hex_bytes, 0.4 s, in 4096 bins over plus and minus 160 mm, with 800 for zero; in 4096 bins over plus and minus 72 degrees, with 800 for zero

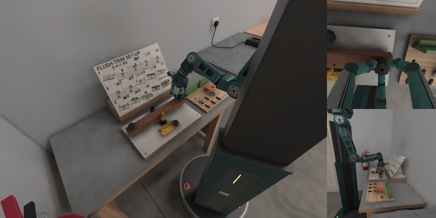R 71 620 697, 0 100 -1, 97 0 23, 25, tips 0 -19 151, 19 11 149, -19 11 150. Base. Camera 709, -3 72 69, 100 5 0

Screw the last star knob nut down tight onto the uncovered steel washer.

7FC7FD800806800B19EE38008008008008008008017F3801800800800
